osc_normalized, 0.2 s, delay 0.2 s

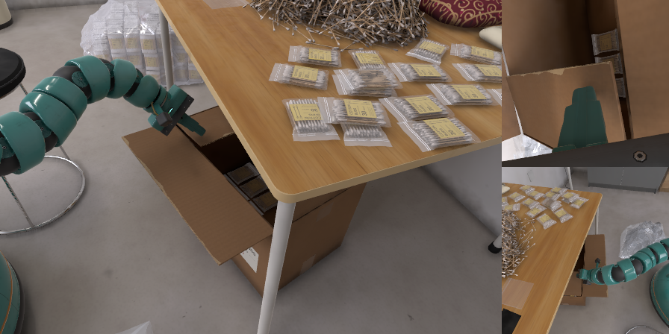R 659 -438 334, 41 -56 -72, -68 33 -65, 0. Camera 23 -804 900, 69 24 -69, 38 -92 6

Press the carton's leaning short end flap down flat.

[-0.003, 0.000, -0.025, 0.000, 0.000, 0.000, 1.00]
